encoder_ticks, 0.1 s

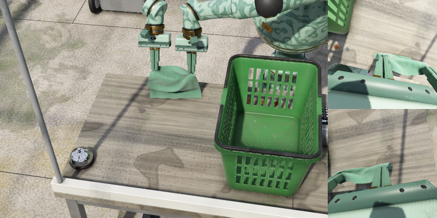R joints 83 23 -92 70 -114 65 -18, 611 -80 139, 28 33 -90, 74 -67 -2, 2. L joints 100 -2 -118 73 115 -89 150, 513 13 139, 20 24 -95, 73 -68 -2, 2. Torso joints 402. Camera 1307 1166 1301, -36 -62 -70, -84 54 -5
2998,2313,1006,2846,752,2791,1840,2,3190,2023,706,2883,3361,1030,3750,2,402

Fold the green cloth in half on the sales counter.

2968,2237,1010,2725,765,2763,1799,4,3152,2042,694,2854,3311,1062,3713,4,402
